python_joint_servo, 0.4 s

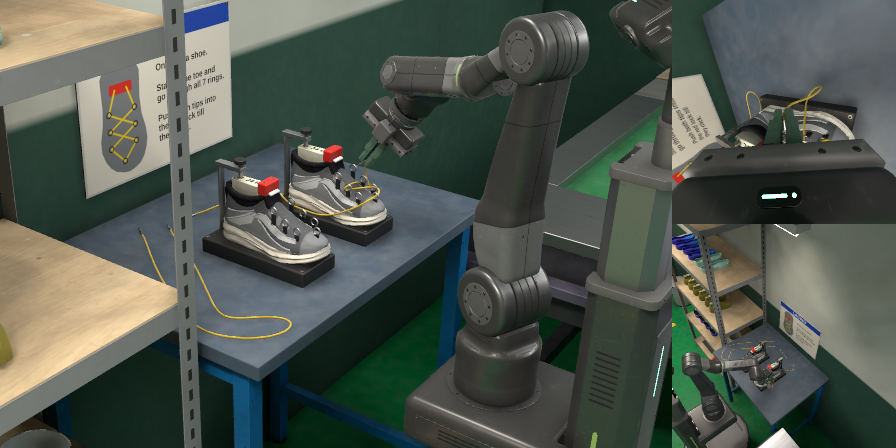R joints 21 4 100 18 44 59, 454 -171 127, 57 0 -82, -82 -1 -57, 4. Torso joints 302. Base. Camera -530 1361 859, 51 -74 -44, -82 -58 3
arm.servo_j([0.375, 0.064, 1.750, 0.311, 0.776, 1.025])
arm.gripper.move(0.004)
torso.move(0.302)
base.move(0.000, 0.000, 0.000)

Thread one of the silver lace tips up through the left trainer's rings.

arm.servo_j([0.337, 0.047, 1.768, 0.285, 0.764, 1.074])
arm.gripper.move(0.000)
